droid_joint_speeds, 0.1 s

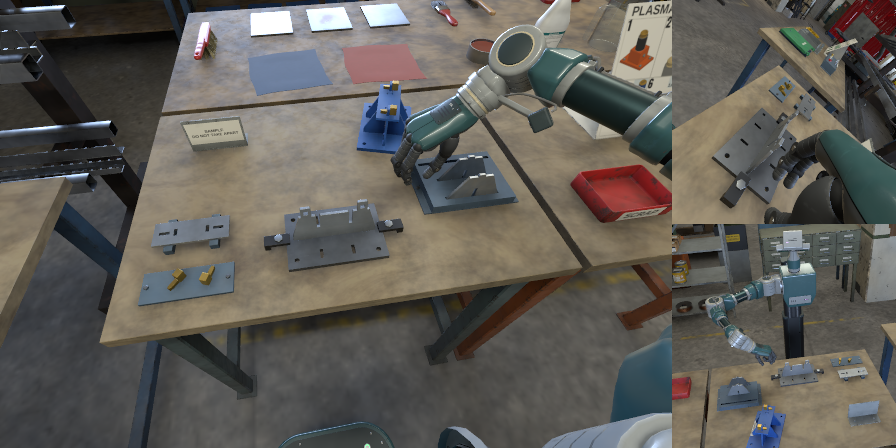R joints 86 64 -88 88 129 -76 -78, 509 -233 139, 1 10 -99, -10 99 10, 27, tips 15 26 124, 24 68 125, 7 68 125, -10 40 66, -21 39 60. Torso joints 723. Base. Head -10 54. Camera 126 -18 555, 58 -10 -81, -17 -99 0

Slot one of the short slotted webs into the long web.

[-0.05, 0.48, -0.01, 0.15, -0.14, 0.61, 0.88, 0.73, 0.000, 0.000, 0.000, 0.000, 0.000, 0.000, 0.000, 0.000, 0.000, 0.000, 0.000, 0.000, 0.000, 0.000, 0.000, 0.000, 0.000, 0.000, 0.00, 0.00, 0.00]
